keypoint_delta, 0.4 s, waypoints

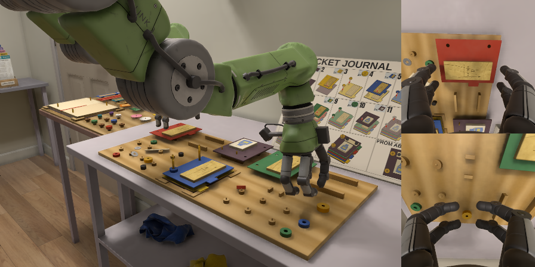R 213 341 606, 17 98 -13, 62 0 79, 27, tips 18 -22 131, 18 22 131, -18 21 130, -18 -21 130. L -78 314 1049, 0 100 0, 70 0 71, 120, tips 18 68 147, 18 -68 147, -18 -68 147, -18 68 147. Base. Camera 1183, -1 33 94, 100 2 0

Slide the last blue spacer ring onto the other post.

R517486483498500496503500503t500499500i500500500m500500500r500500500 L500500500497500497504500503t500500500i500500500m500500500r500500500 B500500500
